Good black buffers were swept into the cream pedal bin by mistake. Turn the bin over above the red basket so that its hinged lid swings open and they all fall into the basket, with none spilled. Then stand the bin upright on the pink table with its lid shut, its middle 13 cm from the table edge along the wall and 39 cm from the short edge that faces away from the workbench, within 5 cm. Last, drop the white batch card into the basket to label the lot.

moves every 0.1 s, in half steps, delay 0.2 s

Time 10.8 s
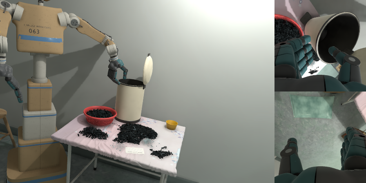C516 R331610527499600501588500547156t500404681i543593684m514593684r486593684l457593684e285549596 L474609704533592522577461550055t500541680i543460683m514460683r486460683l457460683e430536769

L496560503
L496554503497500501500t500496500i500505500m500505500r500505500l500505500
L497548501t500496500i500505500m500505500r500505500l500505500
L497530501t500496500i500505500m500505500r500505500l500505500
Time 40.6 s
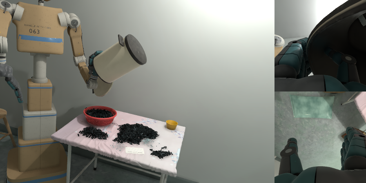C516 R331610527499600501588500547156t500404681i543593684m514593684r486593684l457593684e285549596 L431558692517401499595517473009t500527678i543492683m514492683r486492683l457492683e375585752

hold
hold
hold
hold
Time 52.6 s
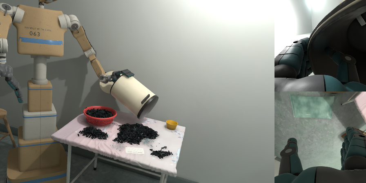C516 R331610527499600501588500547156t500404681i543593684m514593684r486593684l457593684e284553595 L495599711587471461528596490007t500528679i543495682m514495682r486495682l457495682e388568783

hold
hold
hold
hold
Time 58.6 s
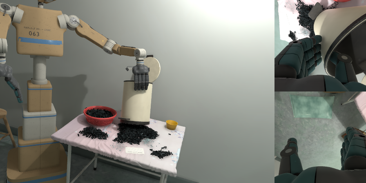C516 R330610527499600501588500547156t500404681i543593684m514593684r486593684l457593684e284553595 L518610669515598490487512598000t500518680i543495682m514495682r486495682l457495682e443544728

hold
L496510518
hold
hold
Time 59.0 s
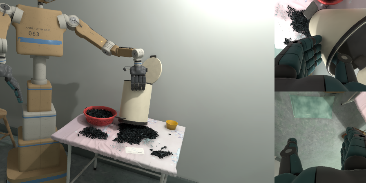C516 R330610526499600501588500547156t500404681i543593684m514593684r486593684l457593684e285553595 L514610668514599502495499600000t500519680i543495682m514495682r486495682l457495682e442546723

hold
hold
L495510515
hold
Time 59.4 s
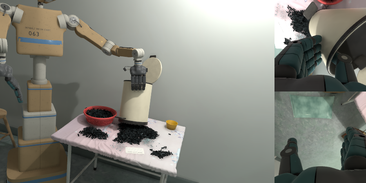C516 R330610527499600501588500547156t500404681i543593684m514593684r486593684l457593684e285553595 L514610668513599502495499600000t500519680i543495682m514495682r486495682l457495682e442546722

hold
hold
hold
hold
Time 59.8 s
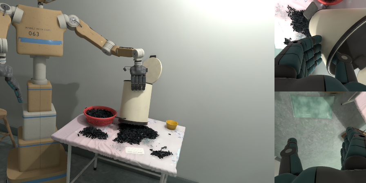C516 R330610527499600501588500547156t500404681i543593684m514593684r486593684l457593684e285553595 L514610668513599502495499600000t500519680i543495682m514495682r486495682l457495682e442546722

hold
hold
hold
hold
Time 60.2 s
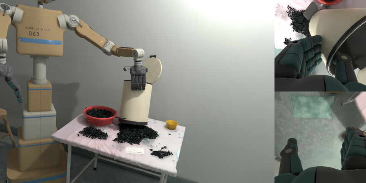C516 R330610527499600501588500547156t500404681i543593684m514593684r486593684l457593684e285553595 L514610668513599502495499600000t500519680i543495682m514495682r486495682l457495682e442546722

hold
hold
hold
hold
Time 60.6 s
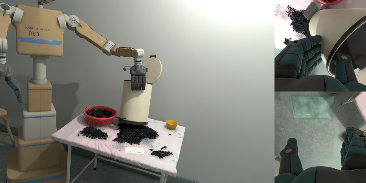C516 R330610527499600501588500547156t500404681i543593684m514593684r486593684l457593684e285553595 L514610668513599502495499600000t500519680i543495682m514495682r486495682l457495682e442546722

hold
hold
hold
hold
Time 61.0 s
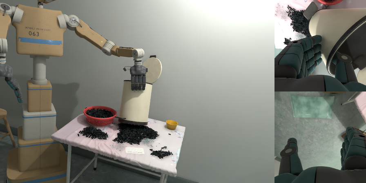C516 R330610527499600501588500547156t500404681i543593684m514593684r486593684l457593684e285553595 L514610668513599502495499600000t500519680i543495682m514495682r486495682l457495682e442546722

hold
hold
hold
hold
hold
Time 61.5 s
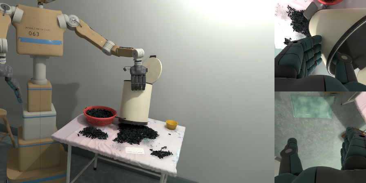C516 R330610527499600501588500547156t500404681i543593684m514593684r486593684l457593684e285553595 L514610668513599502495499600000t500519680i543495682m514495682r486495682l457495682e442546722

hold
hold
hold
hold
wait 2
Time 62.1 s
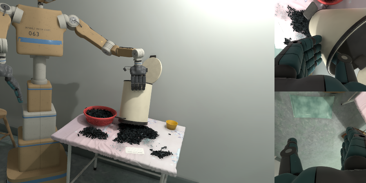C516 R330610527499600501588500547156t500404681i543593684m514593684r486593684l457593684e285553595 L514610668513599502495499600000t500519680i543495682m514495682r486495682l457495682e442546722

hold
hold
hold
hold
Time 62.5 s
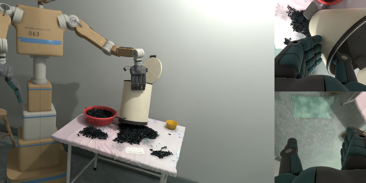C516 R330610527499600501588500547156t500404681i543593684m514593684r486593684l457593684e285553595 L514610668513599502495499600000t500519680i543495682m514495682r486495682l457495682e442546722

hold
hold
hold
hold
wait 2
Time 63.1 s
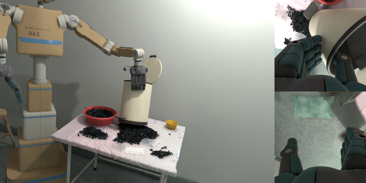C516 R330610527499600501588500547156t500404681i543593684m514593684r486593684l457593684e285553595 L514610668513599502495499600000t500519680i543495682m514495682r486495682l457495682e442546722

hold
hold
hold
hold
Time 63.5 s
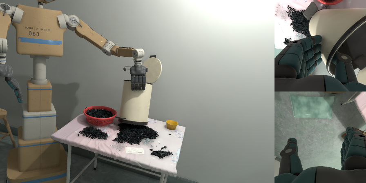C516 R330610527499600501588500547156t500404681i543593684m514593684r486593684l457593684e285553595 L514610668513599502495499600000t500519680i543495682m514495682r486495682l457495682e442546722

hold
hold
hold
hold
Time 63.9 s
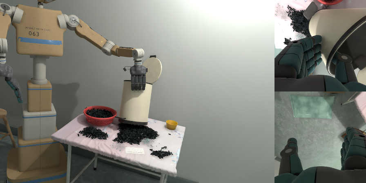C516 R330610527499600501588500547156t500404681i543593684m514593684r486593684l457593684e285553595 L514610668513599502495499600000t500519680i543495682m514495682r486495682l457495682e442546722

hold
hold
hold
hold
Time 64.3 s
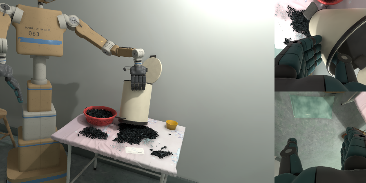C516 R330610527499600501588500547156t500404681i543593684m514593684r486593684l457593684e285553595 L514610668513599502495499600000t500519680i543495682m514495682r486495682l457495682e442546722

hold
hold
hold
hold
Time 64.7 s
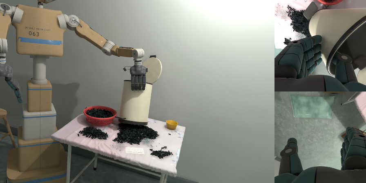C516 R330610527499600501588500547156t500404681i543593684m514593684r486593684l457593684e285553595 L514610668513599502495499600000t500519680i543495682m514495682r486495682l457495682e442546722

hold
hold
hold
hold
hold
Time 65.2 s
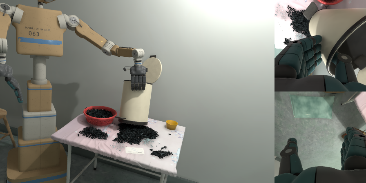C516 R330610527499600501588500547156t500404681i543593684m514593684r486593684l457593684e285553595 L514610668513599502495499600000t500519680i543495682m514495682r486495682l457495682e442546722

hold
hold
hold
hold
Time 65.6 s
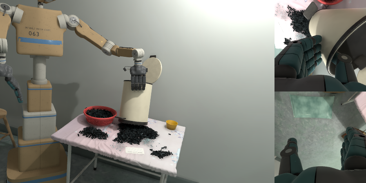C516 R330610527499600501588500547156t500404681i543593684m514593684r486593684l457593684e285553595 L514610668513599502495499600000t500519680i543495682m514495682r486495682l457495682e442546722

L495512515518500537500t500489496i500503499m500504498r500505498l500503499
L502494490515510529500t500499500i500499500m500499500r500499500l500499500
Lt500501500
R497498501 Lt500501499i500498500m500498500r500498500l500498500
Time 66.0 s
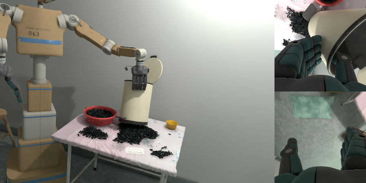C516 R330610527499600501588500547156t500404681i543593684m514593684r486593684l457593684e285553595 L516610669509600504495497600000t500519680i543494682m514494682r486494682l457494682e443544717

Lt500502499i500499499m500499499r500499499l500499499
R491494509 L488498516t500503500i500499499m500499499r500499499l500499499
L491502514503498499500t500505500i500493500m500492500r500491500l500493500
R496498503 Lt500503500i500493500m500490500r500490500l500493500
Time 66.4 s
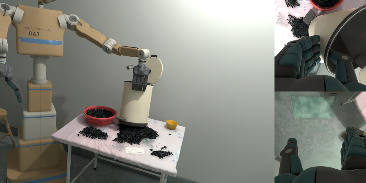C516 R331610526499600501588500547156t500404681i543593684m514593684r486593684l457593684e284553596 L516610666500600507500493600005t500520680i543490683m514490683r486490683l457490683e444540707

R498498499 Lt500501500i500494500m500490500r500490500l500494500
Li500498500m500494500r500494500l500498500
L490500511m500497499r500497499
Lr500499499
